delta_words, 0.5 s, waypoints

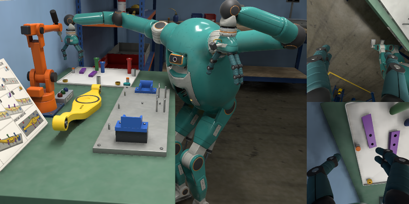R -502 430 1954, 1 100 0, 97 -1 -23, 84, tips 0 -51 145, 12 50 147, -12 50 146. L 267 296 1114, 0 100 1, -56 -1 83, 126, tips 0 75 145, 12 -74 147, -12 -74 147. Base. Camera 1330, 1 34 94, 100 -3 0

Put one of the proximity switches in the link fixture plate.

R left 1 down 25 near 3 close 25t500514500i500488500m500488500 L right 0 B500500500
